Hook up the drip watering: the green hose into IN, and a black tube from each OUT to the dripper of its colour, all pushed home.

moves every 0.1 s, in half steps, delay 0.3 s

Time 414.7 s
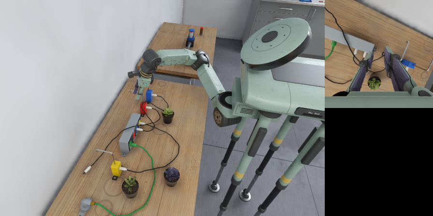C542 R470685477468594508487487598028e556658524

B501540500
B502541500
B502541500
B501540500
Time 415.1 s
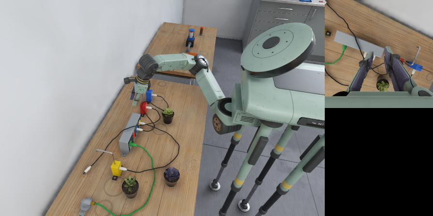C542 R466685463468594508487487598028e552658509

B501537500
B501533500
B501529500
B501523500
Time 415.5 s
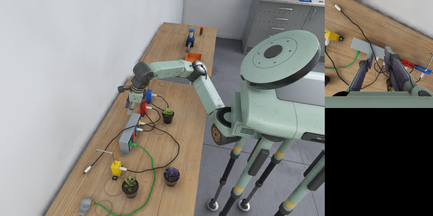C542 R462685446468594508487487598028e547658492

B501516500
B500509500
hold
hold
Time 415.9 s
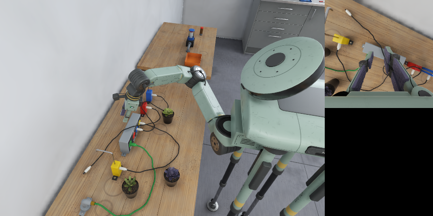C542 R459685434468594508487487598028e545658482

hold
hold
hold
hold
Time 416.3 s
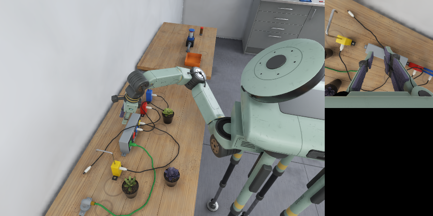C542 R459685434468594508487487598028e545658481

hold
R488482490
R473466479
R449464460
R428474448
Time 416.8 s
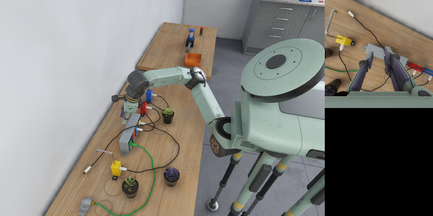C542 R458683433468594508487487598028e544657481

R414484437
R415494435
R418502438502496499500
R417512440503492497500
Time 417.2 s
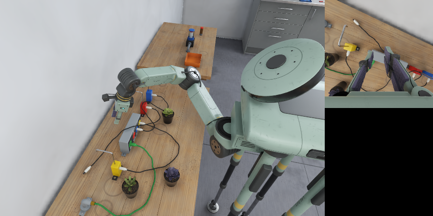C542 R446678425469595508487487598028e530652470

R430524448507484492500
R440534455509476484500
R452542465509472482500
R461550470509470482500
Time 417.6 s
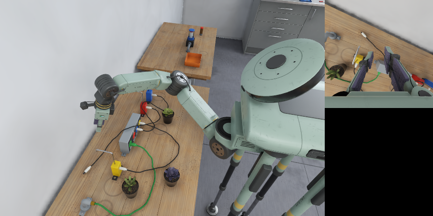C542 R427680410473596509480486597028e514651454

R471558477509470482500
R478560483508470479500
R484564489506470479500
R490566493506470481500
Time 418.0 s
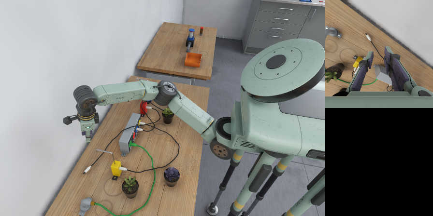C542 R420688404483598510461484591028e502656441

R495566496506472481500
R499566498504472480500
R499572498502470478500
R501572498502472480500
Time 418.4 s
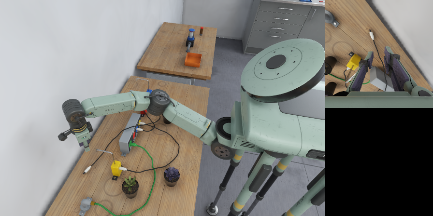C542 R416702402496599513440487579028e496664434

R502562501501478484500
R502546501500484487500
R500526500
hold
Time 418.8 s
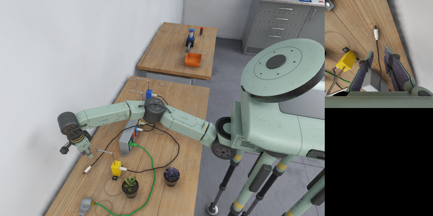C542 R417718402509598515423498563028e492671429

hold
hold
hold
R500518500
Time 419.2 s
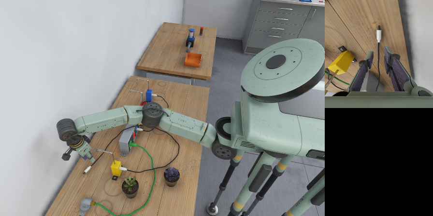C542 R417721402512598515420500561028e491673428

R500538500
R500554500502500499500
R500558500
R501550498
R499534498
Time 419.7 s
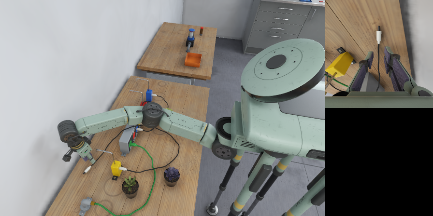C542 R417728402512598516421500561028e491676429

R494516492
R489506486
R487500481
R486500483
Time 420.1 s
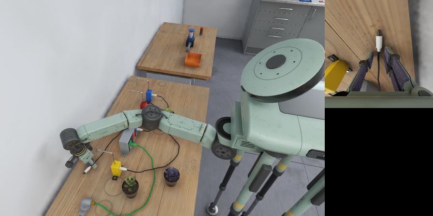C542 R416736401512598516421500561028e490680429

R491500489
hold
hold
R500498500500500500472
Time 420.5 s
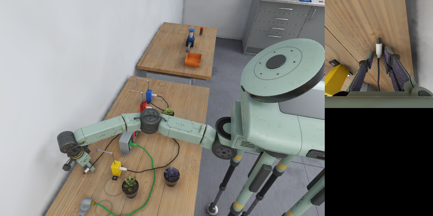C542 R414736398512598516421500561028e489681424

hold
hold
hold
hold
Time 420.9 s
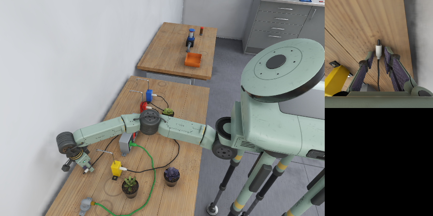C542 R413736398512598516421500561022e489681423

hold
hold
hold
R500496500
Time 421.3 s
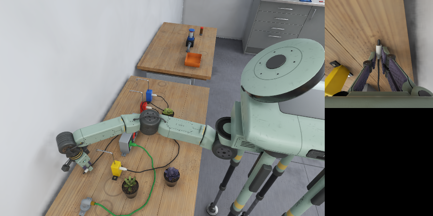C542 R413736398512598516421500561013e489681423

R503476505
R507450512
R514422525
R522404540
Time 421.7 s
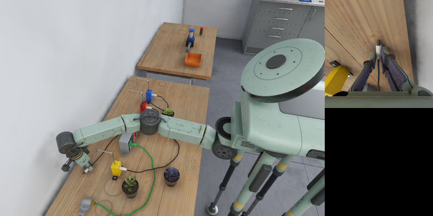C542 R414735398512598516421500561012e489680424

R527400550
R534404554
R549416554500502500500
R564426552501506502500
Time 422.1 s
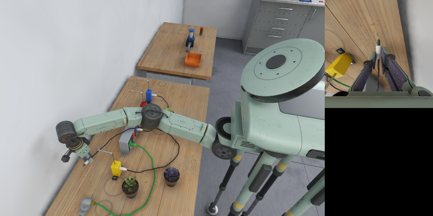C542 R418715406512598516420500561012e493670430

R572444546499514512500e561470597
R578458540496520522500
R576474531492522527500
R574482526492522529500
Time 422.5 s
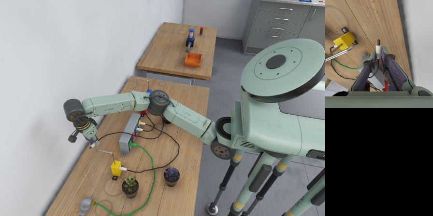C542 R430699416508598516424496564012e503661447

R571490521489520530500
R570494516489520530500
R574496518487522530500
R578496517488524526500
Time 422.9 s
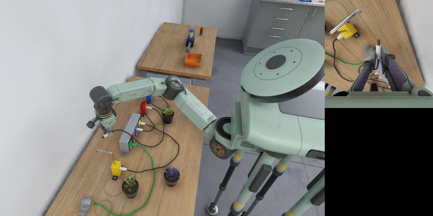C542 R444695422491599512435485574012e523658468

R588500520488528519500
R596502520488532511500e591516545
R598502520491532504500
R600504523492532500500
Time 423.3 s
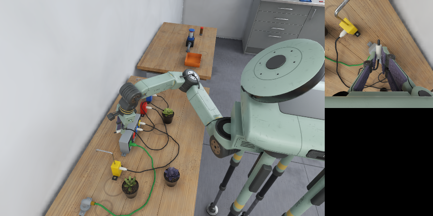C542 R460694426471596508452479585012e544660482

R601510525492534500500
R597518526492534500500
R579538529491534502500
R553560532492532506500
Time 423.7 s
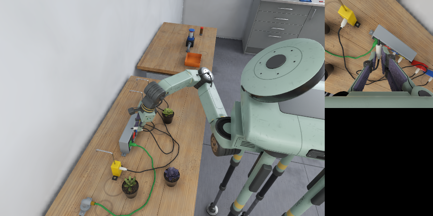C542 R484695431469595509477483596012e563662488

R506576529488530511500
R465584521488528513500
R446588513488526513500
R449590512490526514500e483552509
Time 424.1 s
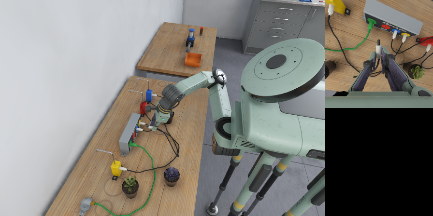C542 R496704437468594511498488599012e579670492

R460576509491520510500
R471558506494514507500
R485530502497508503500
hold
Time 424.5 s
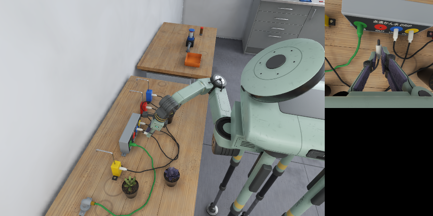C542 R486723440462592510518497598012e576680494

R500500500
hold
hold
hold
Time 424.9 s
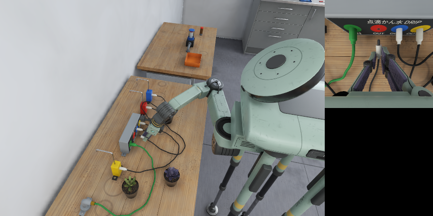C542 R483729440460591509523500597012e575682494

R495498503498500485500
R489498503496502470500
R485496500494502463500
R485494500494502463500
R487490502496502463500
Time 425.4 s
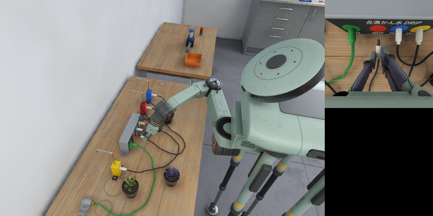C542 R482728441470595508523499597012e569680493

R485490502496502465500
R485494502498502479500
R485498502
R486500504
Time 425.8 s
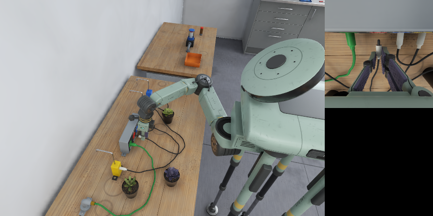C542 R479727441497600505524496597012e555674490

R486500504
R487500502
R489500503
R493500502
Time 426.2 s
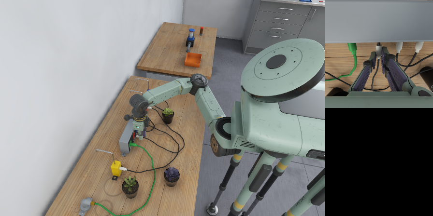C542 R475727442500600504524496597012e551674489

hold
hold
R491500502
R486500504
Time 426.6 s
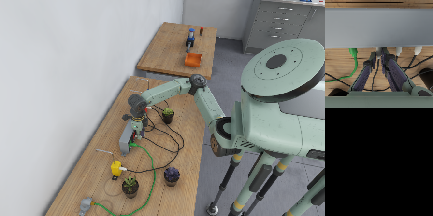C542 R475726442501600504524496597012e550674488

R482500505
R480500505
R477500506
R477500506
hold
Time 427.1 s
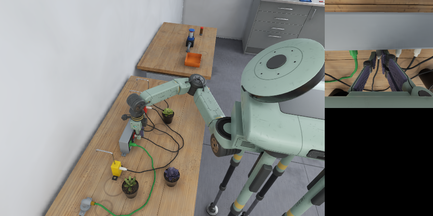C542 R473726442502600504524496597012e548673488

hold
R484502504
R491502504
R498500501
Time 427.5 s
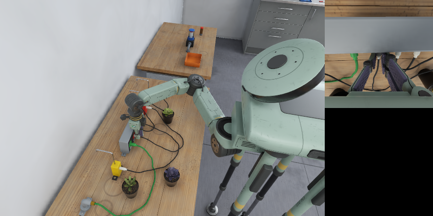C542 R473726442503600504524495597012e547673487

R502500501
R502500499
hold
hold
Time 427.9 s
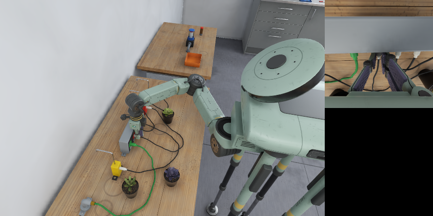C542 R473726442502600504524495597012e548673488

R500496500500498500528
R500490500
R505472497
R514456496501502502500
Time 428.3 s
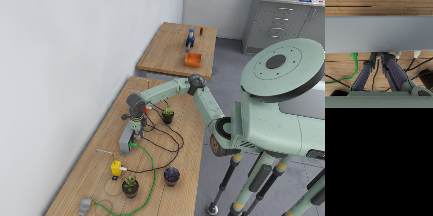C542 R473727442500600504524496597012e548673488

R523444494502500513500
R527438493505500526500e555482510
R526442495509500534500e565490513
R527444493508500536500e568490510
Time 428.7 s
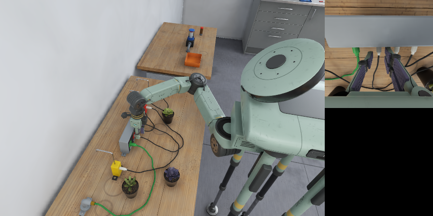C542 R475720442499600505524495597039e552669488

R536434492505498524500
R549418489502498513500
R560412488
R562414487501502498500
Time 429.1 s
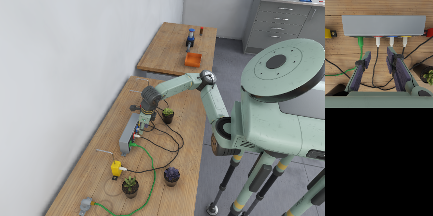C542 R481707440475596510525496597041e566666490

R551430490
R536448492
R518474495
R507490498
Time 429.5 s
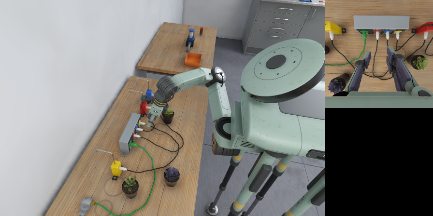C542 R494687438471595512525495597041e574659488

hold
hold
hold
hold
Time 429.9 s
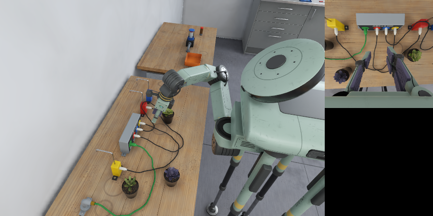C542 R496684437472595512525496597041e575657487

hold
hold
hold
hold
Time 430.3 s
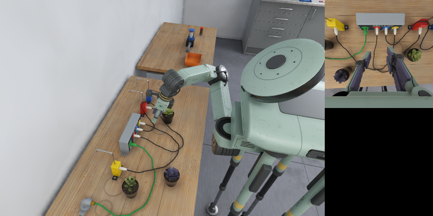C542 R496684437472595512525496597041e575657487

hold
hold
hold
hold
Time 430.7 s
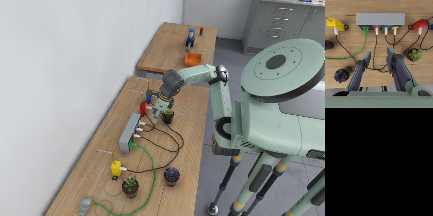C542 R496684437472595512525496597041e575657487

done
